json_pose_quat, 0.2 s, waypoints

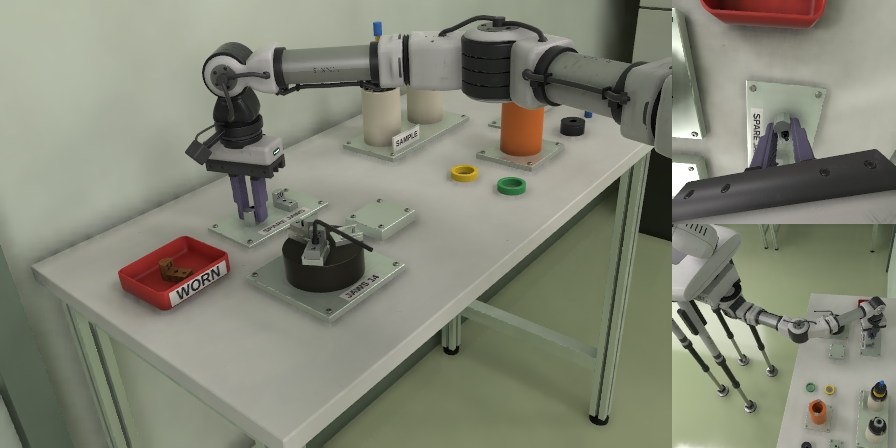R 855 255 24, 1 -1 -100, 81 58 0, 20. Base. Camera -34 590 503, 77 -42 -48, -51 -86 -8
{"arm": {"position": [0.855, 0.255, 0.024], "rotation": [0.006, 0.457, 0.889, -0.001], "gripper": 0.020}, "base": [0.000, 0.000, 0.000]}

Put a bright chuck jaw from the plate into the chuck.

{"arm": {"position": [0.851, 0.254, 0.038], "rotation": [0.006, 0.473, 0.881, -0.001], "gripper": 0.000}}
